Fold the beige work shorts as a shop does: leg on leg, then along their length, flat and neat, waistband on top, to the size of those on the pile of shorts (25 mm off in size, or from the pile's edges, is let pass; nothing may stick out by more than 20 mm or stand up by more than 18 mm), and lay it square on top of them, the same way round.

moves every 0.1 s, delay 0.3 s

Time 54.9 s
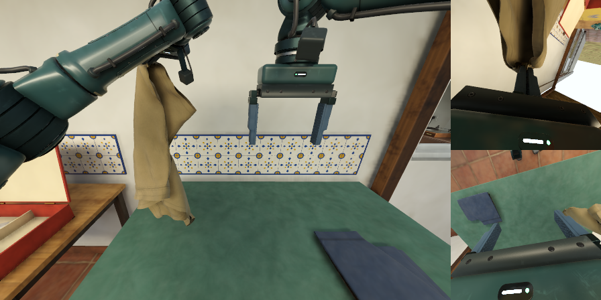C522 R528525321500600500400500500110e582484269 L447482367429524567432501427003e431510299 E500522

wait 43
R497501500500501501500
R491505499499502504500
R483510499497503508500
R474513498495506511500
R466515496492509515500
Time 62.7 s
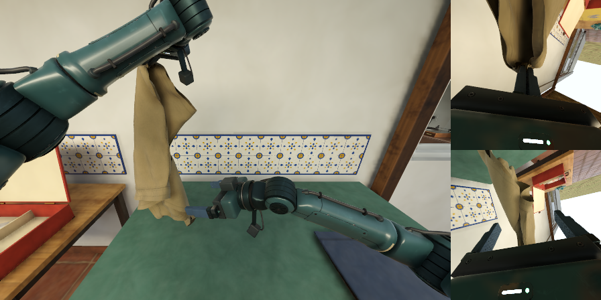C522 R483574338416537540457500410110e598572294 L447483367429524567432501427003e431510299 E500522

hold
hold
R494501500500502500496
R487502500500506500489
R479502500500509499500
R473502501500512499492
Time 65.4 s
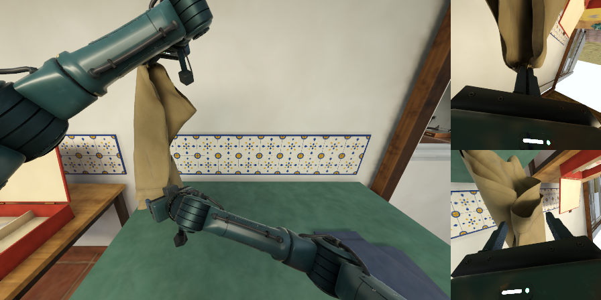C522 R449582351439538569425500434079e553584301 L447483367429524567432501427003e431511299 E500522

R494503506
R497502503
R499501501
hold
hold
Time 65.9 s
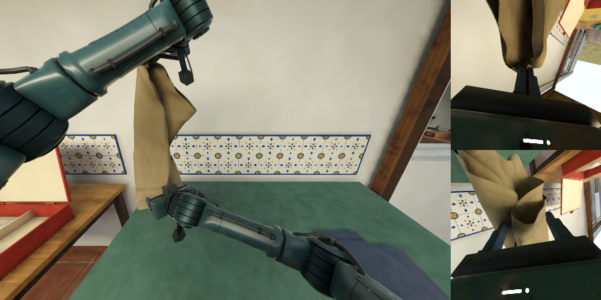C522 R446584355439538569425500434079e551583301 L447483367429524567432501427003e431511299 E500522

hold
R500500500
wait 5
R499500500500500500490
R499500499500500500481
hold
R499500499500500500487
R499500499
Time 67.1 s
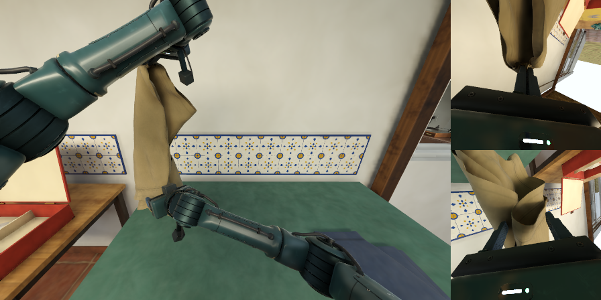C522 R446585356439538569425500434069e550583301 L447483367429524567432501427003e431511299 E500522

R499500499500500501490
hold
R499499499500500500490
R499499499500500500490
R499500499
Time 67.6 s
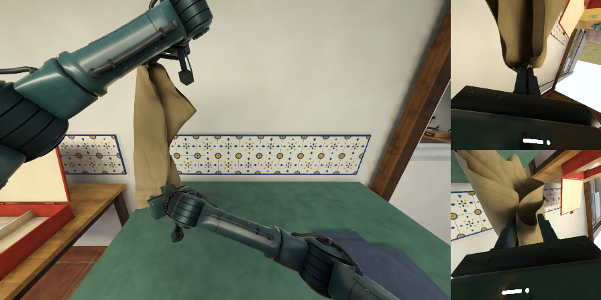C522 R445585355438537569425500434042e550584300 L447483367429524567432501427003e431511299 E500522

R500500499500500500490
R500500500500500500490
R500500500500500500503
hold
hold
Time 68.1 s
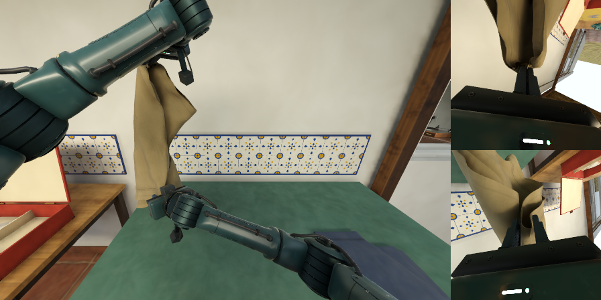C522 R445585355438537569425500434022e550584300 L447483367429524567432501427003e431511299 E500522

hold
R500500500500500500490
hold
hold
hold
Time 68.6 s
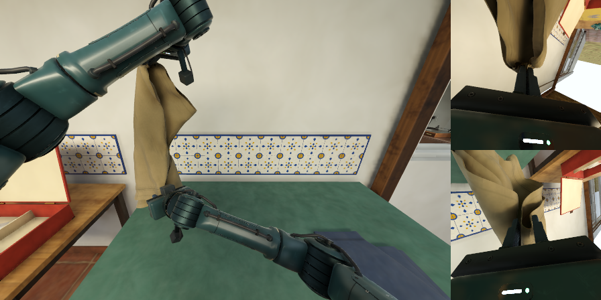C522 R445585355438537569425500434023e550584300 L447483367429524567432501427003e431511299 E500522

R500499499500500500492
hold
hold
R500500500
hold
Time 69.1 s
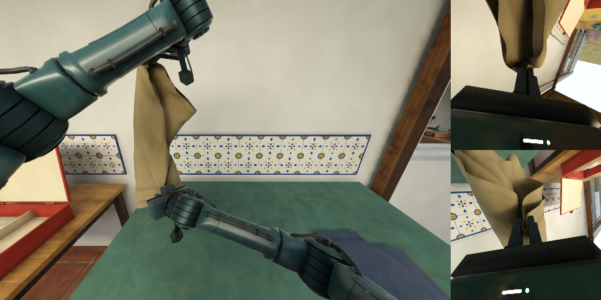C522 R445585355438537569425500434007e550584300 L447483367429524567432501427003e431511299 E500522

hold
hold
hold
hold
hold
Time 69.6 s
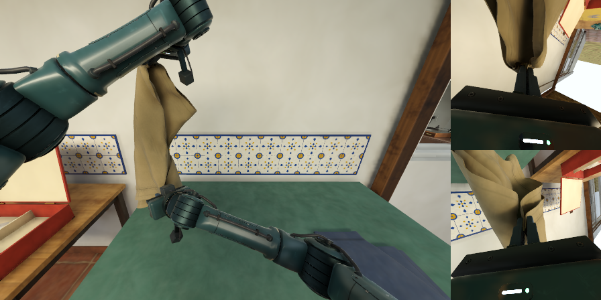C522 R445585355438537569425500434007e550584300 L447483367429524567432501427003e431511299 E500522

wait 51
R501500500
R505498501501500498500 L501500501501500499500
R510496502502500497500 L501500502502501497500
R518492504503499495500 L502501505504502494500
R524490506504499493500 L502502506506502492500
R527489507505500492500e523486507 L503503507506503492500
R527490507505500492500e522484507 L502502507506503492500
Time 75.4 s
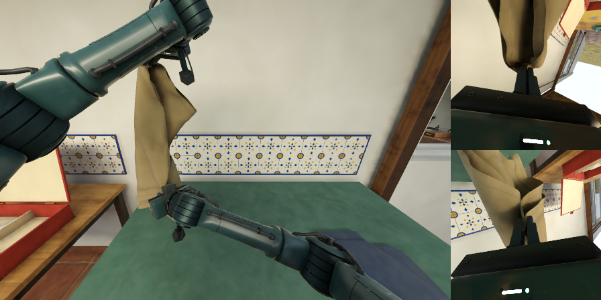C522 R448584355439538570425503433007e553582302 L448483368431525568431504428003e431511300 E500522

R527489507505500492500 L502503507506503491500
R526489506504499493500 L502503507506502491500
R526489506504499493500 L502502507506502492500
R527490507505500492500 L502501507506503492500
R527490506505500492500 L502502506506503492500
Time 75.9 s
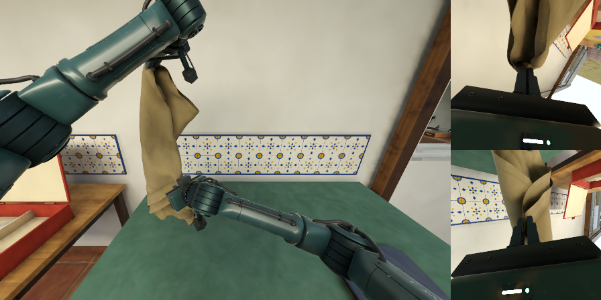C522 R463577359444540573428521434007e565575304 L449485372439529574430524433003e430514301 E500522

R527489506505500492500 L502502506506503491500
R527489507504500492500 L503502507506502491500
R527489507504499492500 L503502507506502491500
R527489507505499493500 L503502507506503492500
R526489506505500493500 L502502507506503492500
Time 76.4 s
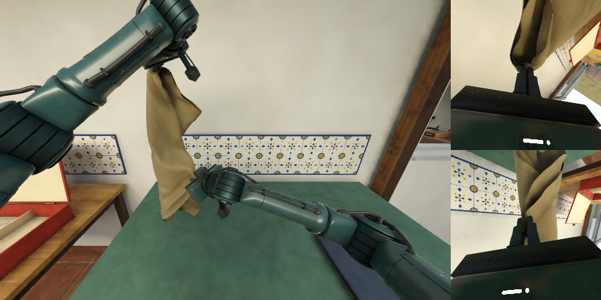C522 R478572363450542576433536436007e576569305 L450486376448530580432542440003e428518302 E500522

R526489507504500492500e519484497 L502502507506503492500
R526488507504500492500e520484496 L502502506506502491500
R526488507505500492500e519487495 L502502506505502491500
R525488508504500492500e517487495 L503501507505503491500
R525488509504500492500 L502502507505503491500
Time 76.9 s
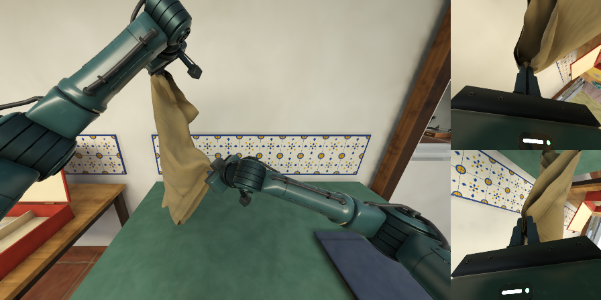C522 R492566367455542579439550438007e587562303 L451488380456529585438558448003e427522304 E500522

R525487509504500492500 L502503507505502490500
R524487509504500492500 L502502506505502490500
R523486510503500492500 L503502506504502490500
R523486511503501492500 L502502506504502490500
R522485512503501492500 L503502507504502489500
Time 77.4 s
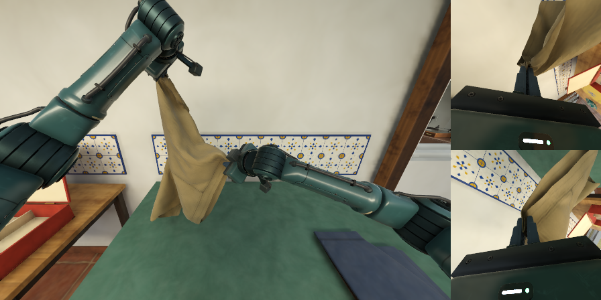C522 R504560371460542581447562442007e594555300 L452489383464529589446572455003e426526305 E500522

R521485513503501492500 L502502507503502489500e499503501
R520484513502501492500 L503502507503502488500e498503500
R520484513502501491500 L502502506503501488500
R520483514502501491500 L502503506502501488500
R520483514502501491500 L503503506502502488500
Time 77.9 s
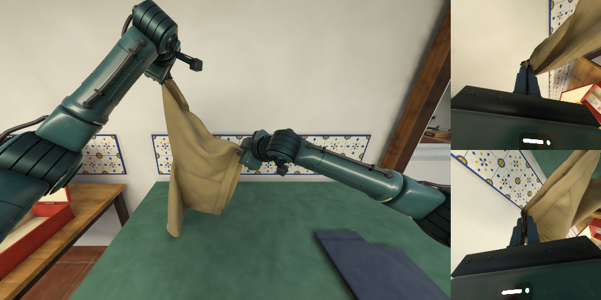C522 R515553377467543584457572446007e598548298 L454490387473530592460583461003e425528305 E500522

R520483514503502492500 L503503507502502488500
R519483514503502492500 L502502506502502488500
R520483515502501491500 L502501506503501487500
R519482514502501491500 L503502506503501487500
R519483514502502491500e497485500 L503503507502502488500
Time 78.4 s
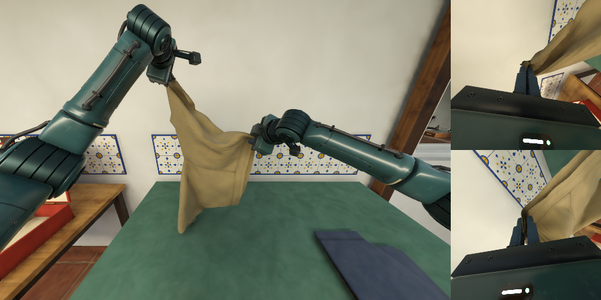C522 R527543385477545587469581450007e599542298 L455492391484532594481592466003e426531306 E500522

R519483514502502491500e498485499 L503502506502502488500
R520482515502501491500 L502502506502502488500
R520483515502501492500 L502502506502501488500
R519483514502501492500 L502502507502501487500
R519482514502502491500 L502502507502501487500
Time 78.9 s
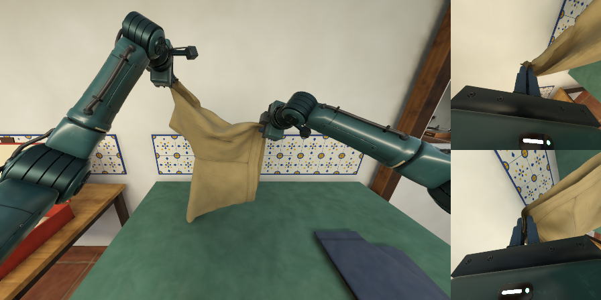C522 R536535393486545588481586453007e597535298 L456493394493531595500595469003e427535307 E500522

R519482514502502491500 L502502506502502488500
R519483514502501491500 L502501506502502488500
R518484513502501492500 L502501506502501488500
R515487511502501494500 L502501504502501491500
R510491507502501496500 L501501502502501494500
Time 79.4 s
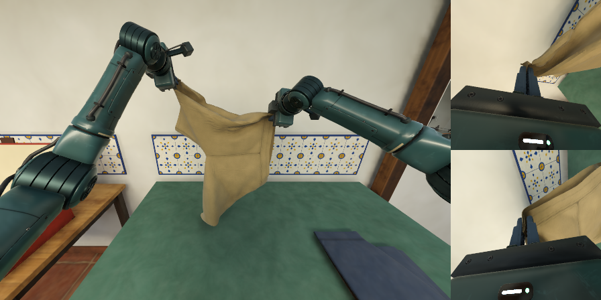C522 R547525401495544590495590456007e594530298 L458494398504528596523593472003e428539308 E500522

R504496503
hold
hold
L500499500
hold
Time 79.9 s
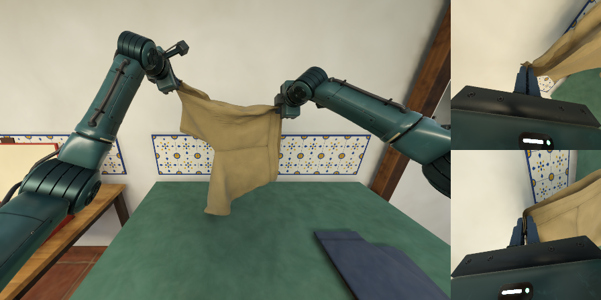C522 R552521405499542591500591458007e593528299 L458495399508526596532591473003e428541308 E500522

hold
hold
hold
hold
hold
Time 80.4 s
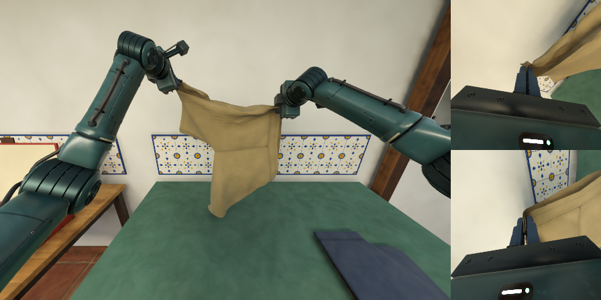C522 R551521405499542591500591458007e593528299 L458495399508526596532591473003e428541308 E500522

hold
hold
hold
hold
hold
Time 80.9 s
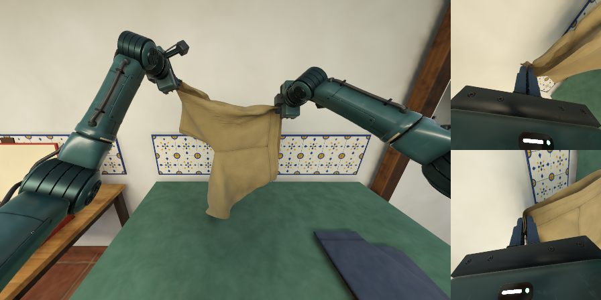C522 R551521405499542591500591458007e593528299 L458495399508526596532591473003e428541308 E500522

hold
hold
hold
hold
hold
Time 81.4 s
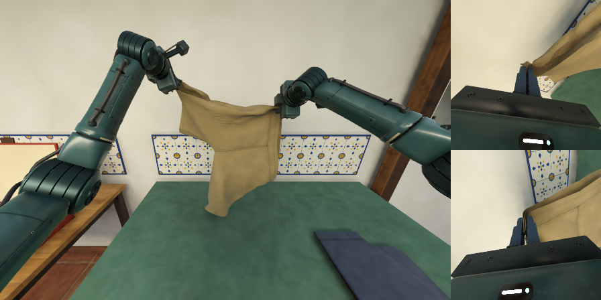C522 R552521405499542591500591458007e593528299 L458495399508526596532591473003e428541308 E500522

hold
hold
hold
hold
hold
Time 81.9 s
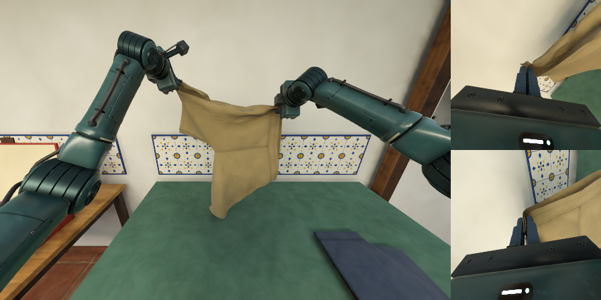C522 R551521405499542591500591458007e593528299 L458495399508526596532591473003e428541308 E500522

hold
hold
hold
hold
hold
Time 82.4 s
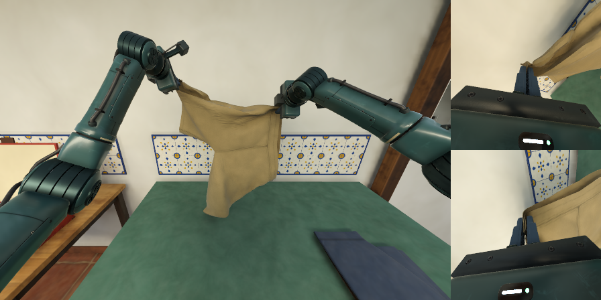C522 R551521405499542591500591458007e593528299 L458495399508526596532591473003e428541308 E500522

hold
hold
hold
hold
hold
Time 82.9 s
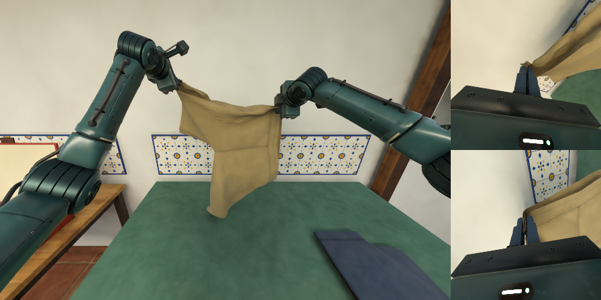C522 R551521405499542591500591458007e593528299 L458495399508526596532591473003e428541308 E500522

hold
hold
hold
hold
hold
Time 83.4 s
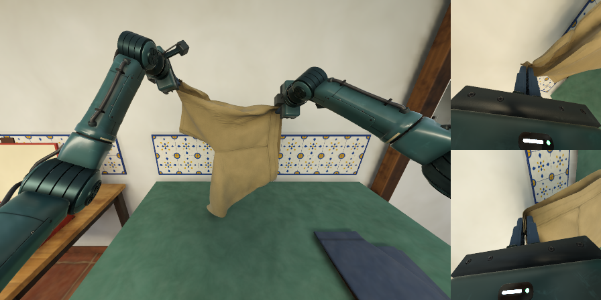C522 R551521405499542591500591458007e593528299 L458495399508526596532591473003e428541308 E500522

hold
hold
hold
hold
hold
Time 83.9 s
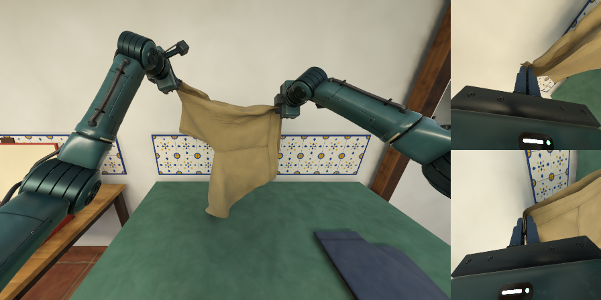C522 R551521405499542591500591458007e593528299 L458495399508526596532591473003e428541308 E500522

hold
hold
hold
hold
hold
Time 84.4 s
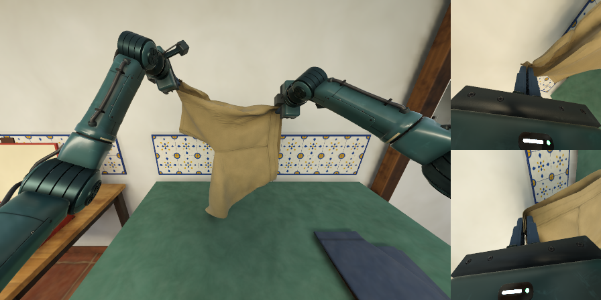C522 R551521405499542591500591458007e593528299 L458495399508526596532591473003e428541308 E500522

hold
hold
hold
hold
hold
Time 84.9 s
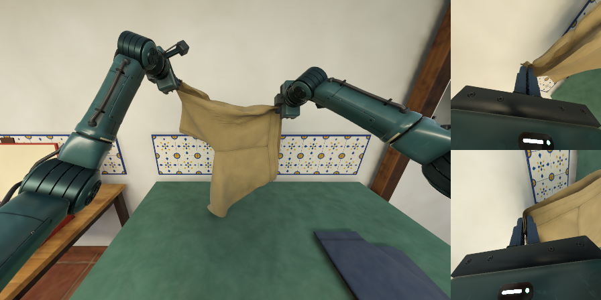C522 R551521405499542591500591458007e593528299 L458495399508526596532591473003e428541308 E500522

hold
hold
hold
hold
hold
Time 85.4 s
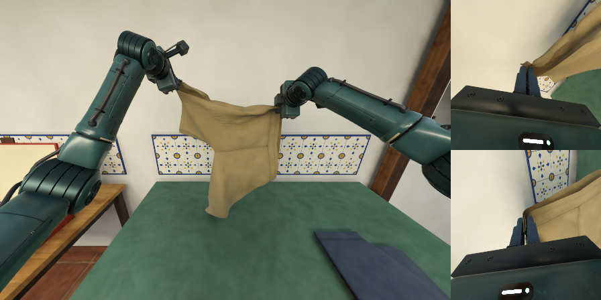C522 R551521405499542591500591458007e593528299 L458495399508526596532591473003e428541308 E500522

hold
hold
hold
hold
hold
